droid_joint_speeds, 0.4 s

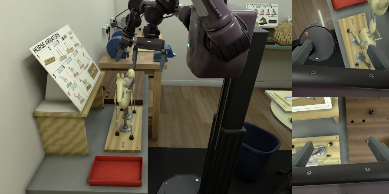R joints 112 71 -103 127 -80 -10 -31, 465 -282 298, 41 -2 -91, -6 -100 0, 110. L joints 144 3 -108 122 -70 39 86, 326 34 354, 13 29 -95, 91 -40 0, 110. Torso joints 894. Base. Camera 390 921 705, -6 -87 -49, -100 6 2

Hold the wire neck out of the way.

[0.00, 0.01, 0.00, 0.01, -0.01, 0.00, 0.00, 0.00, -0.09, -0.43, -0.51, -0.68, 0.09, 0.15, 0.02, 0.35, -0.001, 0.000, 0.000, 0.000]
